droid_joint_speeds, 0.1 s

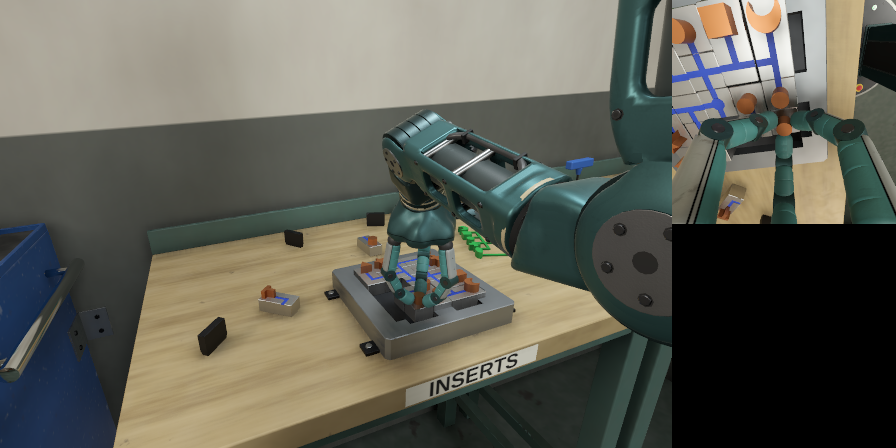R joints -6 -14 115 -26 -70 -137, 351 -17 62, 0 0 -100, -82 57 0, 16, tips 0 -16 152, 14 8 152, -14 8 152. Torso joints 842. Base. Camera -93 223 366, 90 -24 -36, -27 -96 -5

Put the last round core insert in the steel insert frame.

[0.00, 0.01, 0.18, 0.03, -0.17, -0.09, 0.89, 0.000, 0.000, 0.000, 0.000, 0.000, 0.000, 0.000, 0.000, 0.000, 0.000, 0.000, 0.000, 0.00]
